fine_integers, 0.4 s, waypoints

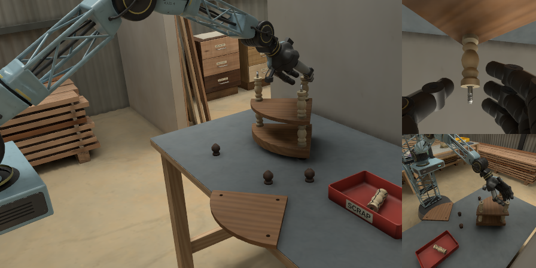R 1122 6 255, 74 3 -67, -1 100 4, 42, tips 0 -34 176, 30 31 178, 0 32 178, -30 31 178. Base. Camera 33 -1014 684, 49 78 -39, 82 -56 -10
112161,597,25494,124,23014,438,4202,0,-3374,17591,3034,3145,17813,0,3158,17802,-3034,3149,17820,0,0,0

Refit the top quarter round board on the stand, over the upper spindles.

109935,476,28439,126,23052,436,4197,0,-3391,17585,3034,3103,17808,0,3216,17863,-3034,3163,17813,-4,0,-2
